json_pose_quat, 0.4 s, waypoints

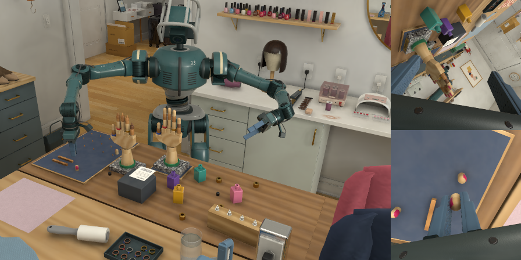R 524 -471 95, 1 0 -100, 100 2 1, 14. L 545 304 212, 37 -85 -38, 72 0 70, 100. Base. Camera 2016 -13 960, -89 5 -45, 4 100 3
{"right": {"position": [0.524, -0.471, 0.095], "rotation": [0.004, 0.699, 0.715, 0.002], "gripper": 0.014}, "left": {"position": [0.545, 0.304, 0.212], "rotation": [0.551, 0.703, 0.441, -0.086], "gripper": 0.100}, "base": [0.000, 0.000, 0.000]}

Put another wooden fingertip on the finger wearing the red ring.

{"right": {"position": [0.510, -0.381, 0.213], "rotation": [0.000, 0.723, 0.691, 0.001], "gripper": 0.000}}
